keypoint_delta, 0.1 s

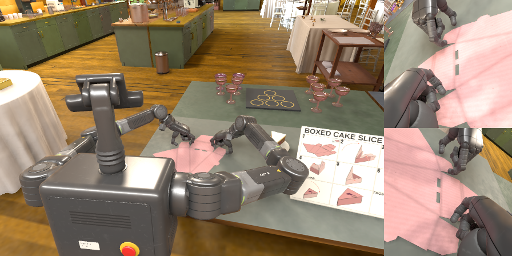R 119 720 904, -2 100 2, -77 -2 64, 36, tips 15 11 112, 15 82 113, 6 43 74, -10 40 66, -21 39 60. L -67 721 964, 2 100 0, -100 2 -7, 37, tips 15 -11 112, 15 -82 114, 6 -43 75, -10 -40 66, -22 -39 60. Base. Camera 1508, -2 54 84, 100 3 0

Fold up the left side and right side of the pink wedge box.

R500505500504500496497500502t500500499i499500500m500500501r500500500l500500500 L500505500495501500504501500t500500500i500500500m501500500r500500501l500500500 B500500500
